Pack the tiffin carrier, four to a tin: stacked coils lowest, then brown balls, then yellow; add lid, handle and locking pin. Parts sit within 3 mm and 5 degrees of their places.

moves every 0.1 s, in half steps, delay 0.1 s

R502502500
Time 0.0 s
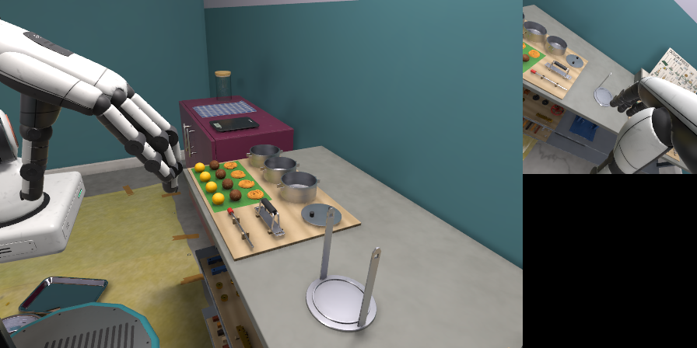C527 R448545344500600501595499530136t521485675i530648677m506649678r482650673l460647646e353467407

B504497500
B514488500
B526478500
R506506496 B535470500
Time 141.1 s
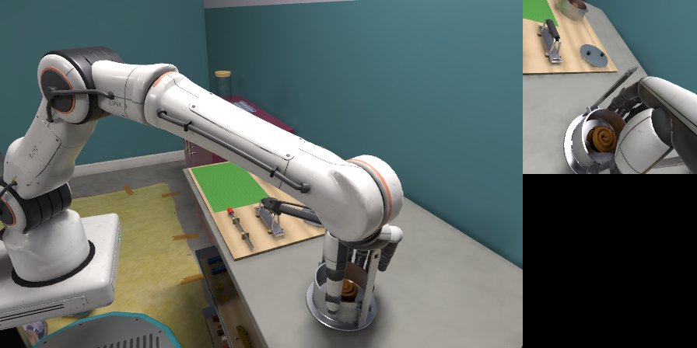C527 R539609363501600501548499588103t521505676i530630678m506629678r482625672l462622656e435521371

Rt501516501i499492500
Ri499491500
Rt501517500
R498502502m501493500
Rt501514501i499493501m500495500l499504499
Rt500504500i500497500m500498500l500501500
Rt500499500i500501500m500501500r500501500
Rt500499500i500501500r500502500
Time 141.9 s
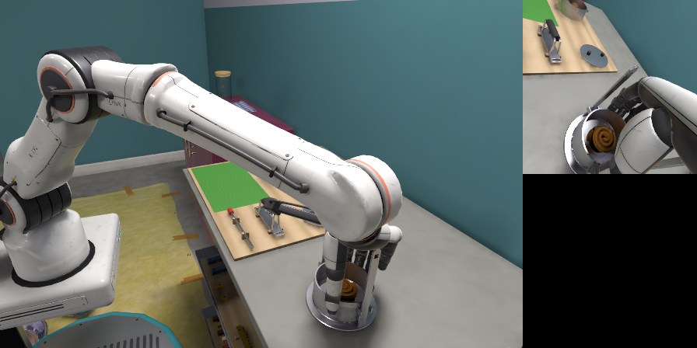C527 R539609363501600501548499588105t521504676i530630678m506630678r482625672l462624656e435521372

Rt500499500i500502500m500502500r500503500l500501500
Rt500498500i500502500m500503500r500503500l500502499
Rt500494500i500505500m500506500r500507500l500507498
Rt500493500r500510500l499511496
Ri500503500l498513495
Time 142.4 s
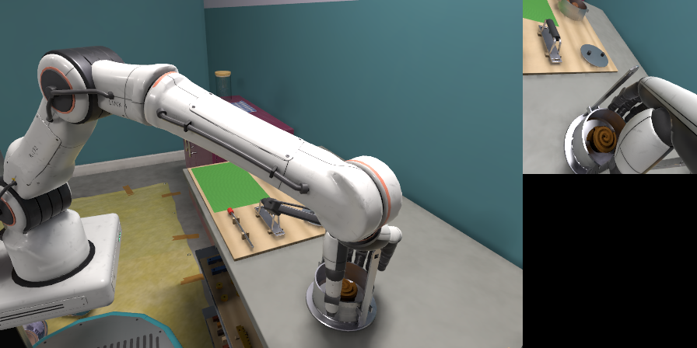C527 R539609363501600501548499588115t521499676i530635678m506635678r482632673l463625655e435521372

Rl499510496
Rl499509497
hold
hold
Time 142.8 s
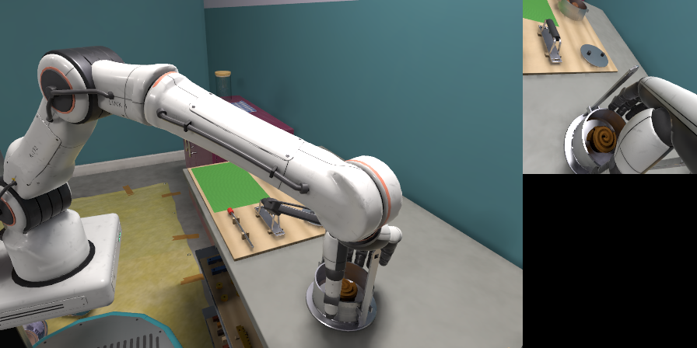C527 R539609363501600501548499588120t521495676i530637678m506637678r482638672l461636651e435521372

hold
hold
R498500502
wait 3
R498480502
R498458502
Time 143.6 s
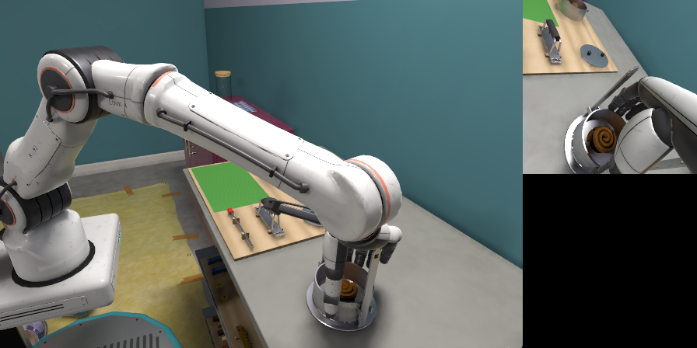C527 R538609364500600501548499588120t521495676i530637678m506637678r482638672l461638650e435521372

R498428500
R498410500
R498396502
R498394502
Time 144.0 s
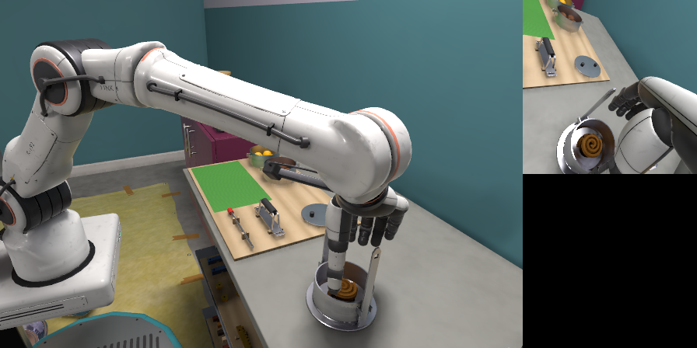C527 R538592364501600500547499588120t521495676i530637678m506637678r482638672l461638650e433519373

R498390500
R498394504500502502500i500501500m500502500r500501500
R495410524500508502500
R491434548500516502500m500501500
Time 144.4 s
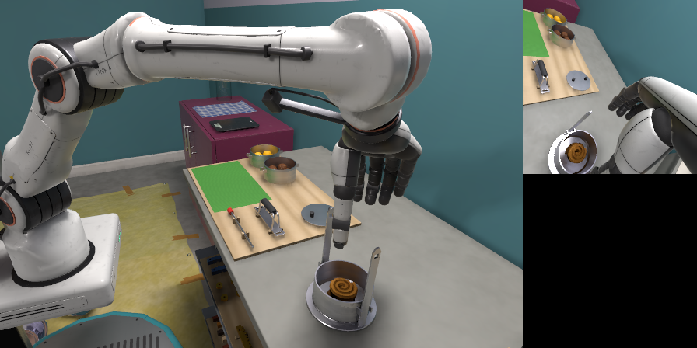C527 R538569364501600500549499587121t521495676i530637678m506638678r482638672l461638650e432518373

R486474571500524500500
R483504587500530500500
R482520597500532500500
R482524603500534498500
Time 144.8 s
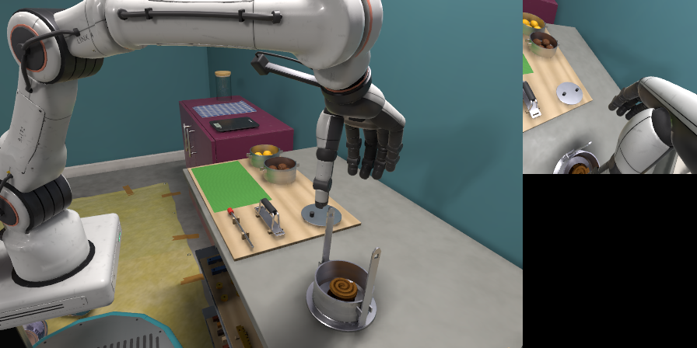C527 R535564380499600500564500577121t521495676i530638678m506638678r482638672l461638650e422509382

R479526609500536498500
R477526609500536498500
R479526607500536496500
R479526609500536496500
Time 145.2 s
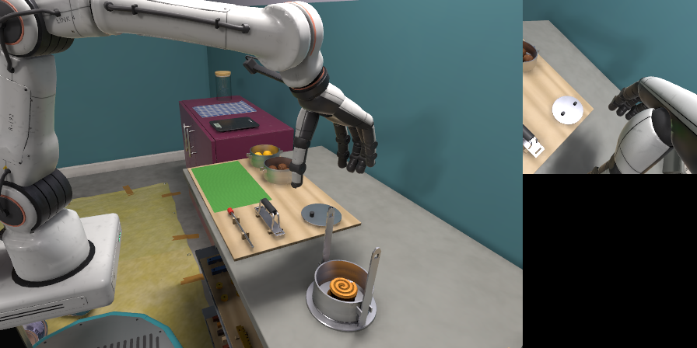C527 R531570403499600500583501556121t521495676i530638678m506638678r482639672l461638650e407500392

R482526605500536498500
R482526601500534498500
R482526599500532498500
R482524597500530498500
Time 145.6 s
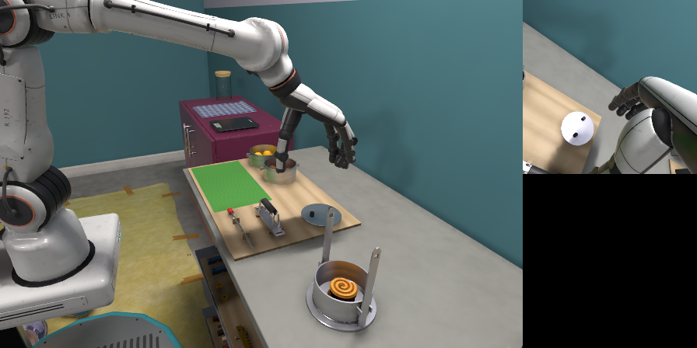C527 R527575425499600500595501532121t521495676i530638678m506638678r482639672l461638650e397498398

R482524595500530498500
R484524593500530498500
R482526595500532498500
R482526597500532500500
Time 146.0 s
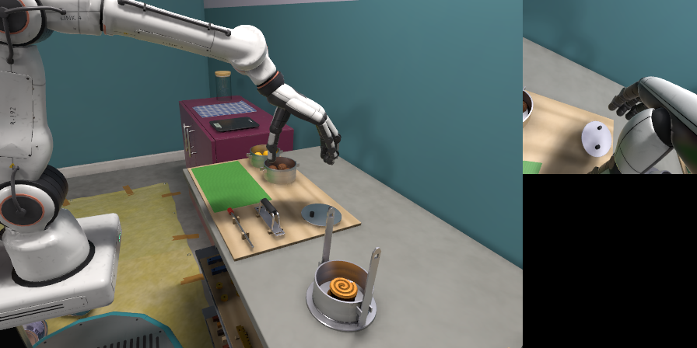C527 R524580445499600500600501508121t521495676i530638678m506638678r482639672l461638650e395497402

R482526603502534500500
R482530605502536500500
R481530607500536500500
R482528605500534500500
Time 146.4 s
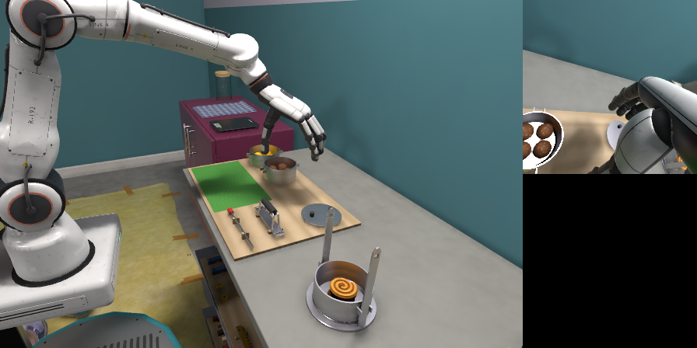C527 R520586467499600500598501481121t521495676i530638678m506638678r482639672l461638650e401500411

R482530605500534500500
R484540595502532500500
R485550583502528502500
R491550550500516502500
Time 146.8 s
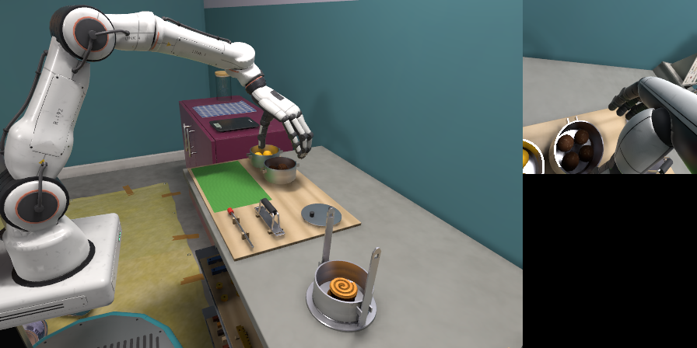C527 R516593489500600500590500457121t521495676i530638678m506638678r482639672l461638650e410507426

R497542520500506502500
R500524502
hold
R498500498
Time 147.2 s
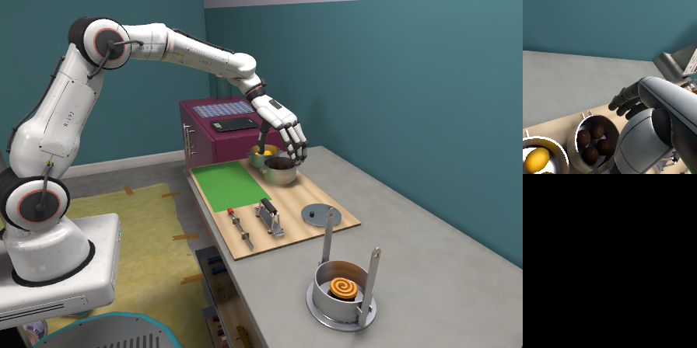C527 R515600493499600499588501452121t521495676i530638678m506638678r482639672l461638650e414512433

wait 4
R500502498
hold
hold
R498500498
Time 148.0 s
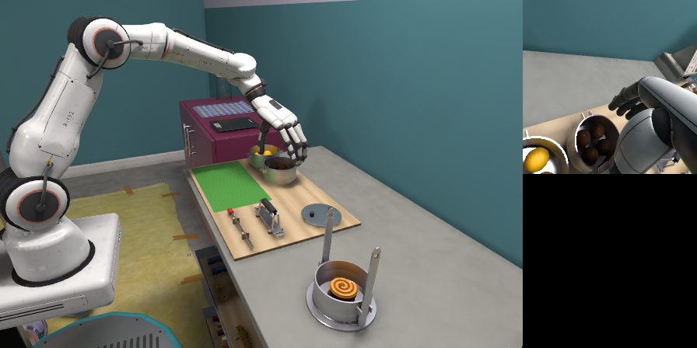C527 R515600493499600500588501452121t521495676i530638678m506638678r482639672l461638650e414512433

hold
R498506498
R500520500
R500530500502500498500
R498532498
R498528498
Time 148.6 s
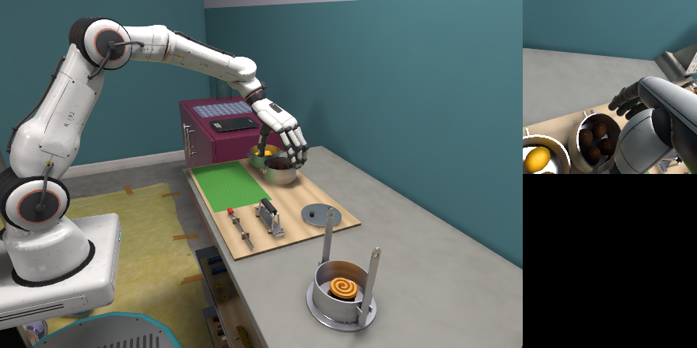C527 R515604493499600500588501452121t521495676i530638678m506638678r482639672l461638650e414512433

R500524500
R498518498
hold
hold
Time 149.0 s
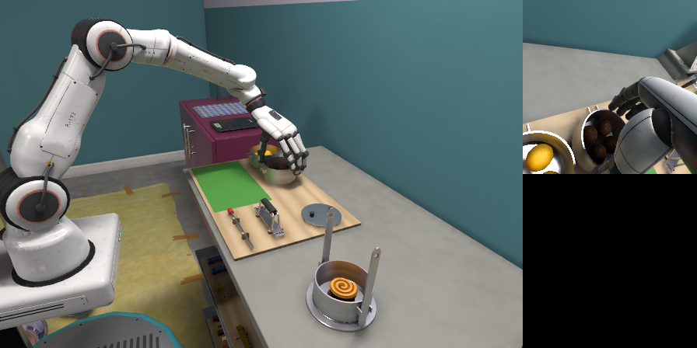C527 R515609493499600501588501452121t521495676i530638678m506638678r482639672l461638650e415513434

R500500500
Rt500506500i500495500m500495500r500494500l500492504
Rt500511500i500490500m500489500r500489500
Rt500504501i500499500m500499500r500495500l500497501
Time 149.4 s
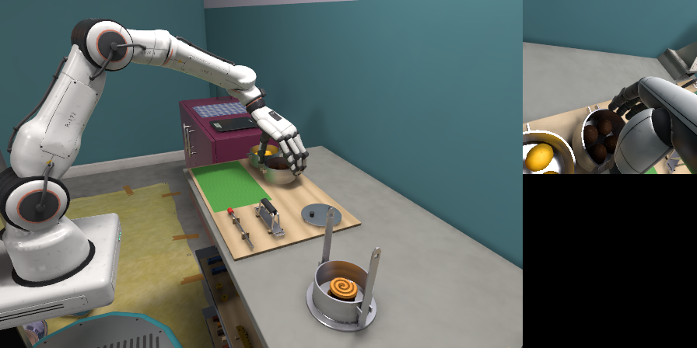C527 R515609493500600501588501452119t521497677i530636678m506637678r482637672l461636651e415513434

Rt501512501i500494501m500497500r500495500l500498501
Rt501523501i500489501m500495500
Rt501530499i499484501m500491500
hold
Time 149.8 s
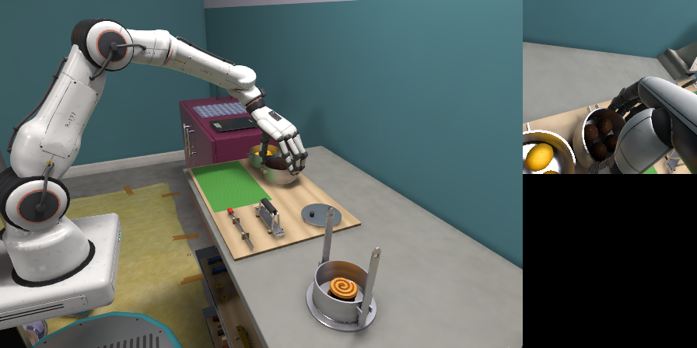C527 R515609493500600501588501452104t521506677i530631679m506631678r482628672l461631654e415513434

Ri499484500m500492499r500499500l500499500
hold
hold
Ri499483501
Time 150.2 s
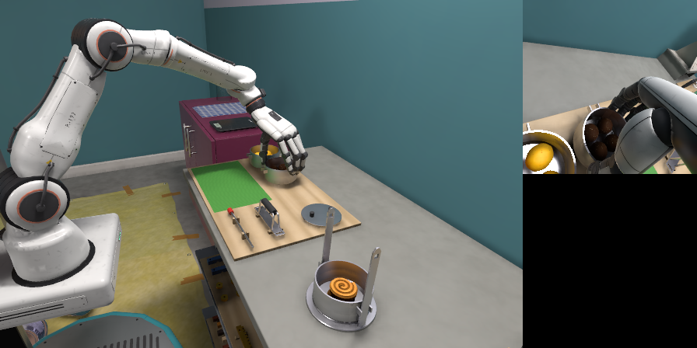C527 R515609493499600501588501452102t521508677i530631678m505631678r482627672l461629654e415513434

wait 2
R498482498
R498460498
R500428500
R498410500
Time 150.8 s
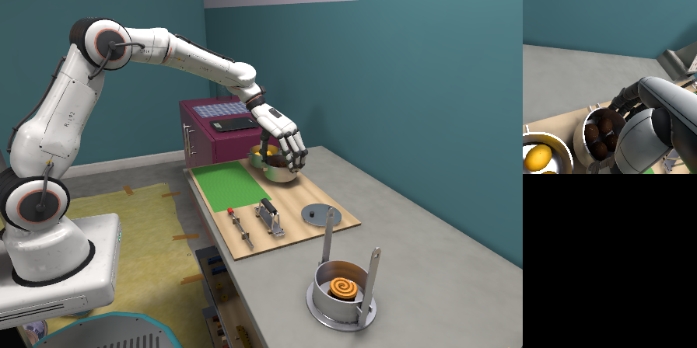C527 R515605493500600501588501452102t521508677i530631678m505631678r482627672l461629654e414512433

R498396498
R500394494500498500500
R503394482500494500500
R504400468500490500500
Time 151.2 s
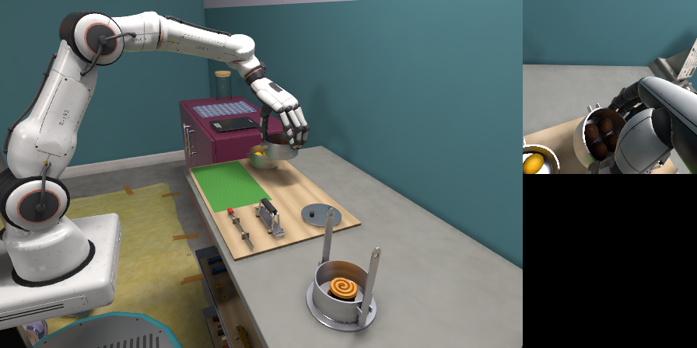C527 R515584493500600501588501453102t521508677i530631678m505631678r482627672l461629654e411509430

R507412446500482500500
R511426427500474500500
R514448409500470500500
R514468399500466500500
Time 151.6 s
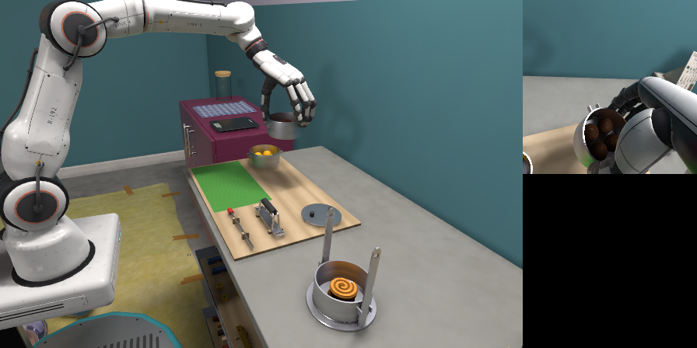C527 R517565482500600501594501465102t521508677i530631678m505631678r482627672l461629654e406504421

R517486393500464500500
R517496393500466498500
R517502393500466498500
R515500393500464498500
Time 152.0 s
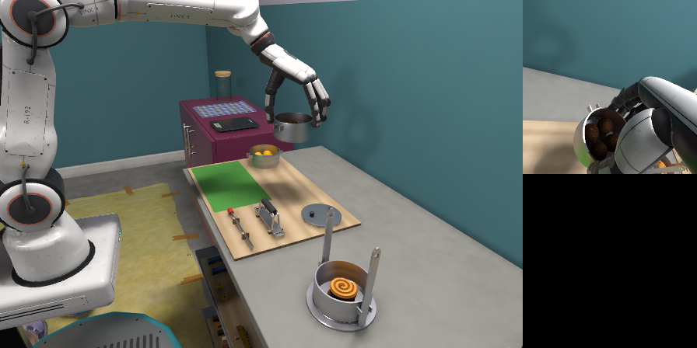C527 R521561460499600501600501491102t521508677i530631678m505631677r482627672l461629654e398498408

R517500391500464498500
R517502391500466498500
R517504393498466500500
R517502393498464500500
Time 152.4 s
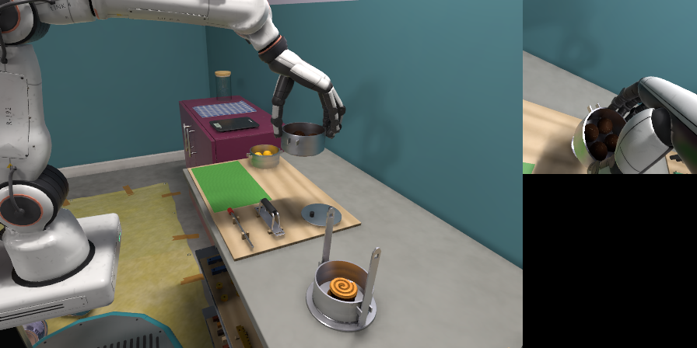C527 R525561437500600501598500519102t521508677i530631678m505631678r482627672l461629654e393497401

R517502393500464500500
R517502393500466500500
R517502393500466500500
R517502393500464500500
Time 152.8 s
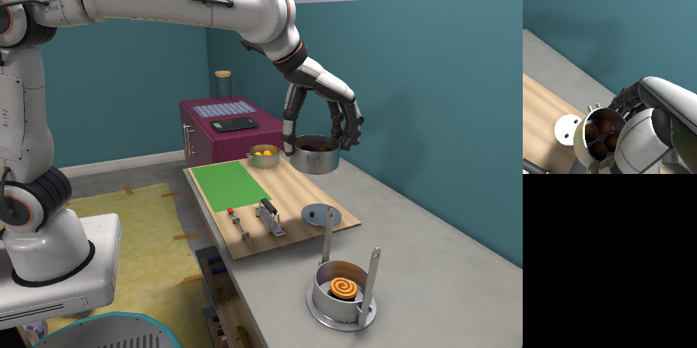C527 R529561414500600501589500545102t521508677i530631678m505631677r482627672l461629654e399498396

R517504393498464500500t500526498m501491500
R517504393498464500500
R516504395500464502500
R516504395500464502500
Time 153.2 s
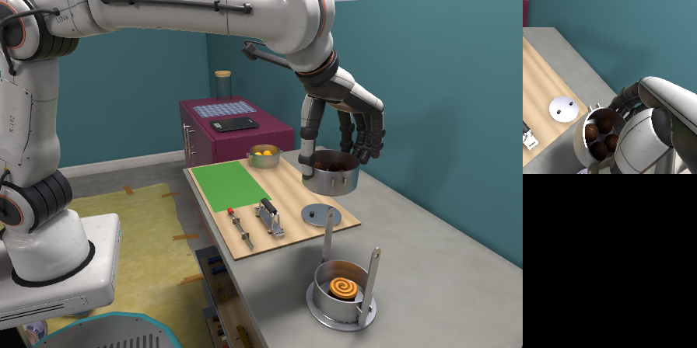C527 R534561391501600501574498568102t521508677i530631678m505631678r482627672l461629654e412502388

R516506399498466502500t500523499i500484501m501492500
R513504411498470502500t500522500
R510504432498478504500t500520500i499485501
R505504454498484504500t501520500
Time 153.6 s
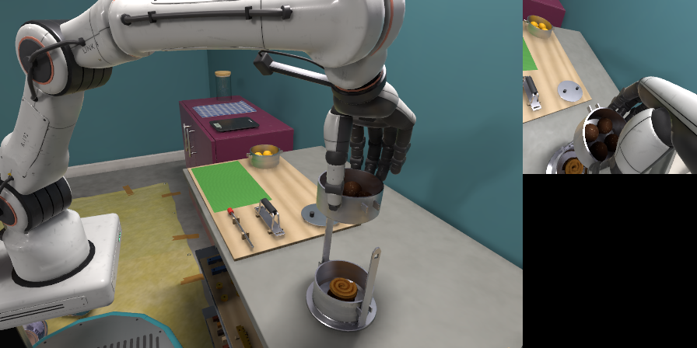C527 R537562370502600502554498584102t520508677i531631678m506632678r482627672l461629654e428514376

R501504482t502524499i499485501
Rt502526499i499484501m500492500
Rt502528498i499483500m500491499r500498500l500499501
Ri499482500
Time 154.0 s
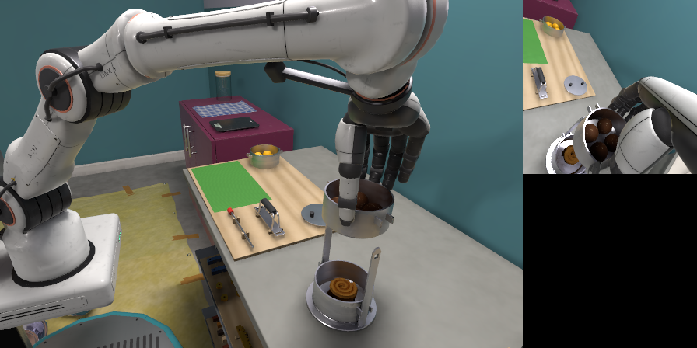C527 R539562363500600501548499588102t520507677i530631678m506631678r482627672l461629654e435521371

hold
Rt502525499i499483501m500491500
R498498502t502522500i499486501m500492500
Rt502520500m500493500
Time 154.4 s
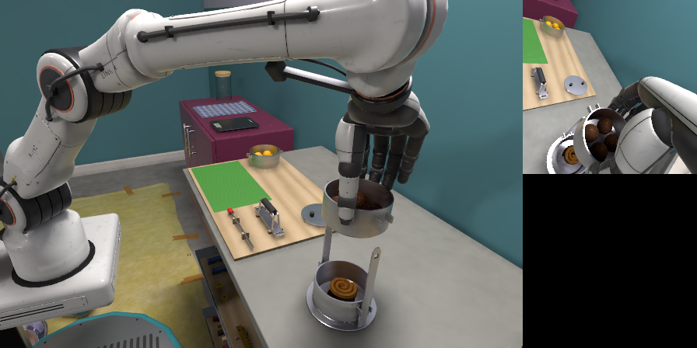C527 R538562364500600501548499588102t520507677i530631678m506631678r482625672l461628655e435521372

Rt502519500i499487501
R496500502
Rm501493500
hold
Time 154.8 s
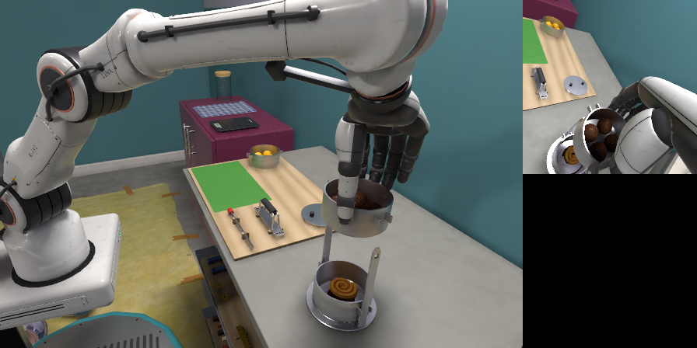C527 R538562364500600501548499588103t522507677i530631678m505631678r482625672l461628655e435521372

R498508502t500521500i499486501
R498524502
R498542500
R498560500500498498500t501523499i499485500m500492499
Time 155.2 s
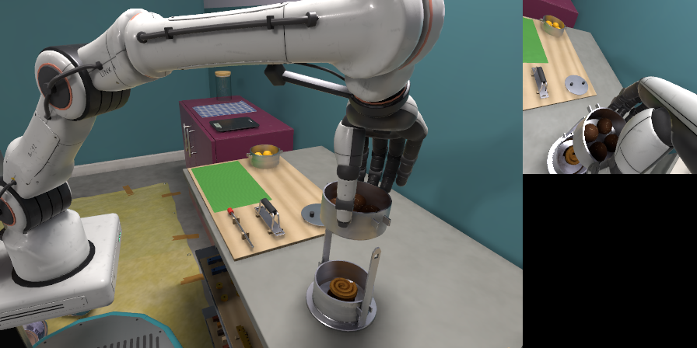C527 R538565364500600501548499588103t521507677i530631678m506631678r482625672l461628655e434520372

R498570500t501525499i499484500
R496574500m501492500
R496572498t501524499
R498572498500498498500
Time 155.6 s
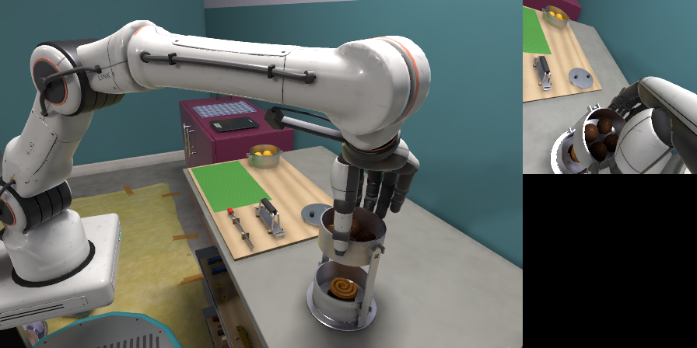C527 R538579364500600501547499588102t521507677i530631678m505631678r482625672l461628655e432518373

R498564500t501522500i499486501m500493500
R498550502
R498534500t501521500
R498524500
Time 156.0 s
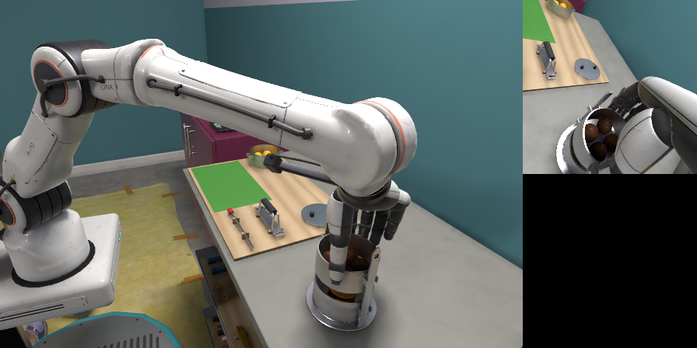C527 R538593364501600501547499588102t521507677i530631678m505631678r482625672l461628655e433519372

R498516500t501524499i499484501m501492500
R498512502
R498508502t501525499
R498504502
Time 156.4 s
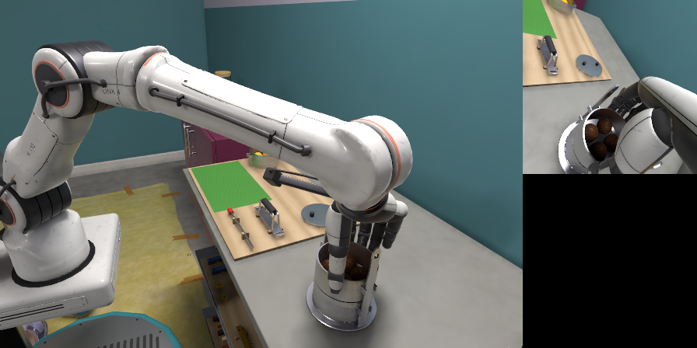C527 R538597363501600501547499589102t521507677i530631678m506631678r482625672l461628655e433519372

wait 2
R498502500
Rt501518500i499488501m500494500
Rt500506500i500496500m500498500
R498502500t500499500i500501500m500501500r500501500
Rt500499500i500501500m500501500r500502500l500502500
Rt500498500i500502500m500502500r500503500l500502499
Rt500498500i500502500m500502500r500503500l500503499
Rt500493500i500505500m500506500r500507500l500507497
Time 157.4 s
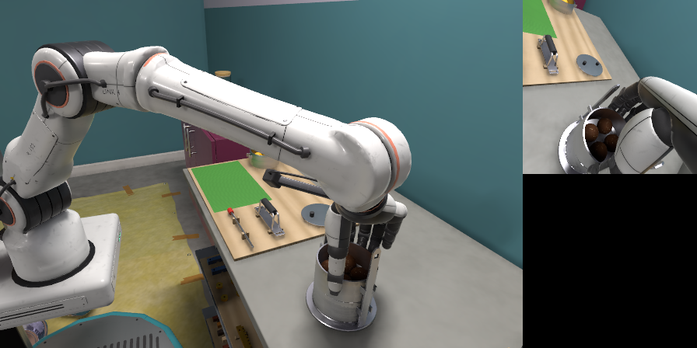C527 R538598363501600501547499589107t521505677i530633678m505633678r482627672l461628654e433519372

R498500500t500492500i500505500m500504500r500510500l500510496
Ri500502500l499508497
Ri500499500
hold
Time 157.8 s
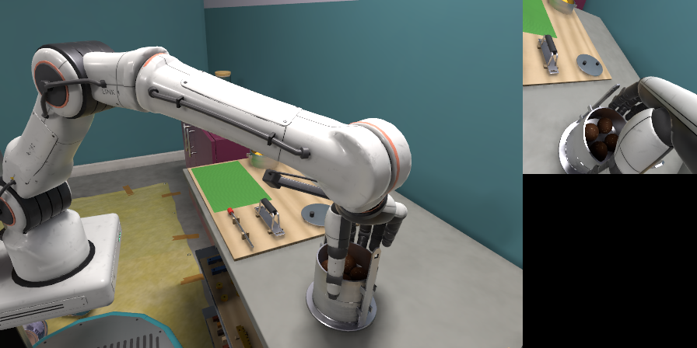C527 R538598363501600501547499589120t521497677i530639678m505638678r482637673l461636652e433519372

hold
R498482502
R498460502
R498430500
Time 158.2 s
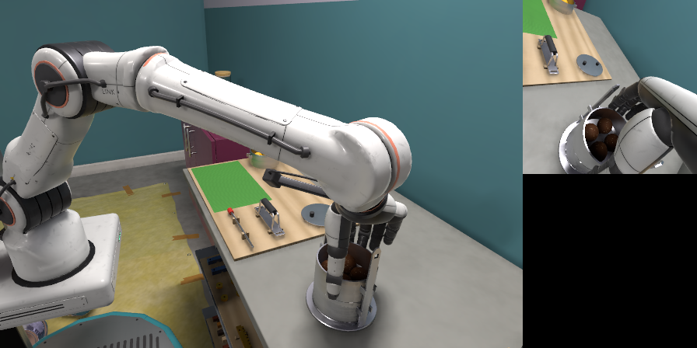C527 R538596363501600501547499589120t521496677i530637678m505638678r482638673l460638651e433519372

R498410500
R498396500
R498396504t500499500i500501500r500501500l500501499
R493408520500504500500m500501500
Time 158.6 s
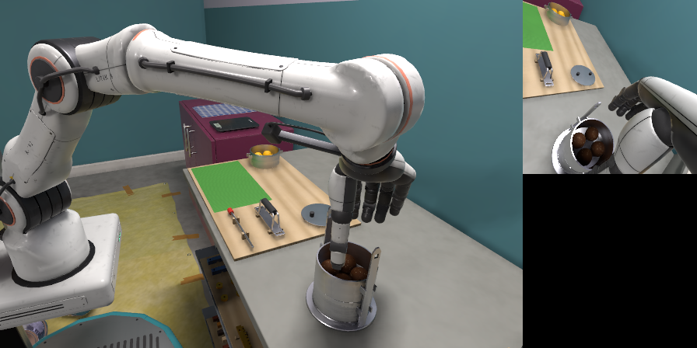C527 R538578363502600501546498589120t521496677i530637678m505638678r482638673l460638651e432518373

R490426539500510500500
R486464563500518502500l501498501
R481502581502524502500
R478520595502526500500
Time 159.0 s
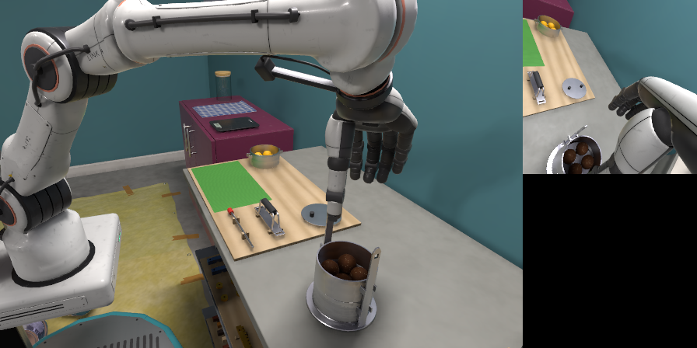C527 R536563371501600501553499585122t521495677i530638678m505638678r482638673l460639650e427513377

R476520601500528498500l500501500
R475522607500530498500
R474522605500530498500l500502499
R474522605500528498500
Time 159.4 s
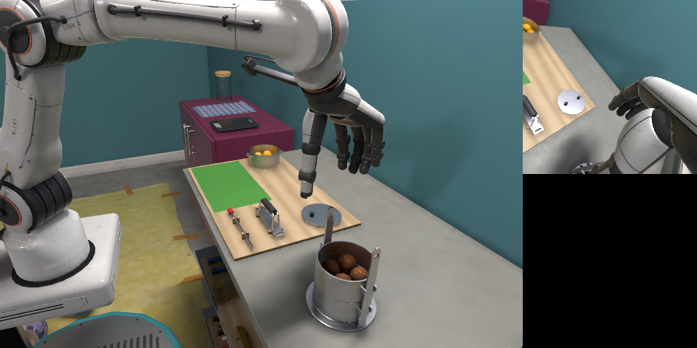C527 R532567392500600501570499572122t521495677i530638678m505638678r482638673l461638650e412503388

R476520605500528498500
R475520607500530498500
R476520605500530498500
R475522607502528498500
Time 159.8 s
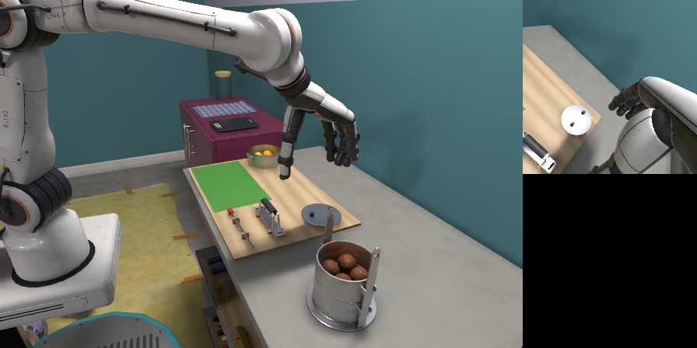C527 R526571414500600500584500554122t521495677i530638678m505638678r482638673l461636651e399498396

R478522605500528498500
R476520605500528498500
R478518603500528498500
R478520603502528498500
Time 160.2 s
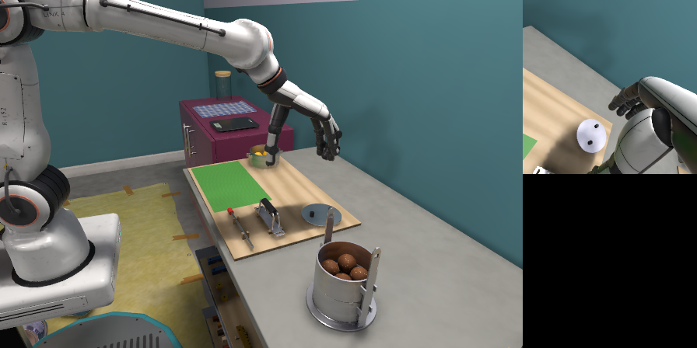C527 R521576437500600500594500534122t521495677i530638678m505638678r482638673l462636651e392497400

R478522603502528500500
R476520605502528500500
R475520607502528500500
R478522603500528500500
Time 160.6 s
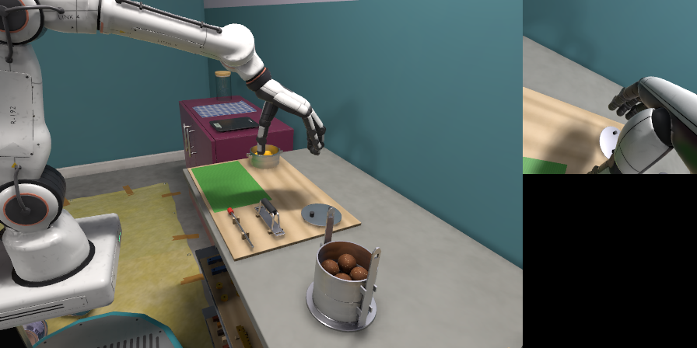C527 R516580459500600500599500512122t521495677i530638678m505638678r482638673l462636651e393497404

R478522603500528500500
R478522605502528500500
R478522603502528500500
R478522603500528500500
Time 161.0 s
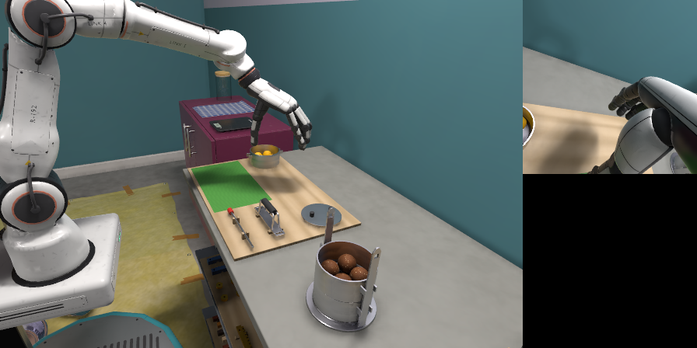C527 R511584481500600500599500490122t521495677i530638678m505638678r482638673l462636651e400500415

R476522603500528502500
R476522603502528502500
R478522603502528500500
R480530595500526500500
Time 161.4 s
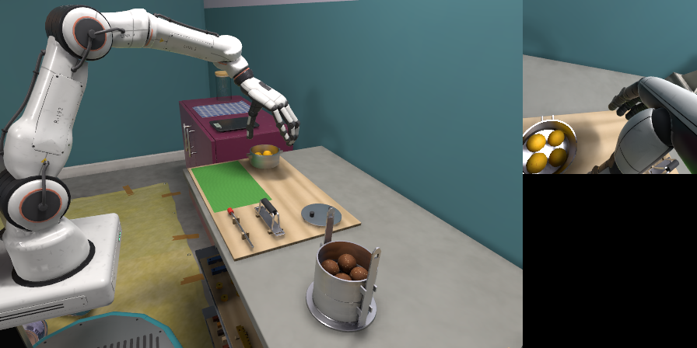C527 R506588504500600500595500468122t521495677i530638678m505638678r482639673l462636651e407508431

R481542585500524502500
R487546555502516502500
R494542526
R500528506
